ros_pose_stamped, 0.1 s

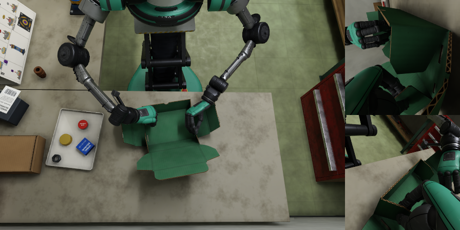R 464 -103 50, 1 2 -100, -35 94 1, 0, tips 14 44 122, 21 54 126, 8 56 127, -11 44 120, -28 49 110. L 539 98 63, 85 1 -52, -2 100 -1, 0, tips 13 -42 123, 21 -54 126, 5 -54 126, -13 -47 122, -27 -49 109. Base. Camera 831 -53 1111, -33 5 -94, 7 100 3
right_pose: {position: {x: 0.4642, y: -0.1034, z: 0.0498}, orientation: {x: -0.176, y: 0.984, z: 0.007, w: 0.006}}
right_gripper: {position: 0.0000}
right_thumb: {thumb_x: 0.0138, thumb_y: 0.0437, thumb_z: 0.1224}
right_index: {index_x: 0.0211, index_y: 0.0539, index_z: 0.1260}
right_middle: {middle_x: 0.0077, middle_y: 0.0563, middle_z: 0.1269}
right_ring: {ring_x: -0.0114, ring_y: 0.0438, ring_z: 0.1196}
right_little: {little_x: -0.0277, little_y: 0.0489, little_z: 0.1095}
left_pose: {position: {x: 0.5387, y: 0.0978, z: 0.0634}, orientation: {x: -0.010, y: 0.873, z: 0.001, w: 0.488}}
left_gripper: {position: 0.0000}
left_thumb: {thumb_x: 0.0132, thumb_y: -0.0419, thumb_z: 0.1234}
left_index: {index_x: 0.0209, index_y: -0.0536, index_z: 0.1257}
left_middle: {middle_x: 0.0046, middle_y: -0.0537, middle_z: 0.1257}
left_ring: {ring_x: -0.0128, ring_y: -0.0472, ring_z: 0.1218}
left_little: {little_x: -0.0271, little_y: -0.0494, little_z: 0.1093}
base: {forward: 0.0000, left: 0.0000, turn_left: 0.000}

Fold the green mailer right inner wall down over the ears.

right_pose: {position: {x: 0.4682, y: -0.1045, z: 0.0414}, orientation: {x: -0.185, y: 0.983, z: 0.004, w: 0.001}}
right_thumb: {thumb_x: 0.0213, thumb_y: 0.0718, thumb_z: 0.1073}
right_index: {index_x: 0.0194, index_y: 0.0330, index_z: 0.1162}
right_middle: {middle_x: 0.0052, middle_y: 0.0406, middle_z: 0.1179}
right_ring: {ring_x: -0.0114, ring_y: 0.0436, ring_z: 0.1195}
right_little: {little_x: -0.0277, little_y: 0.0488, little_z: 0.1095}
left_pose: {position: {x: 0.5244, y: 0.0997, z: 0.0506}, orientation: {x: -0.015, y: 0.881, z: 0.009, w: 0.472}}
left_thumb: {thumb_x: 0.0210, thumb_y: -0.0718, thumb_z: 0.1084}
left_index: {index_x: 0.0192, index_y: -0.0344, index_z: 0.1166}
left_middle: {middle_x: 0.0051, middle_y: -0.0396, middle_z: 0.1179}
left_ring: {ring_x: -0.0127, ring_y: -0.0471, ring_z: 0.1218}
left_little: {little_x: -0.0272, little_y: -0.0493, little_z: 0.1093}
base: {forward: 0.0001, left: 0.0002, turn_left: 0.000}
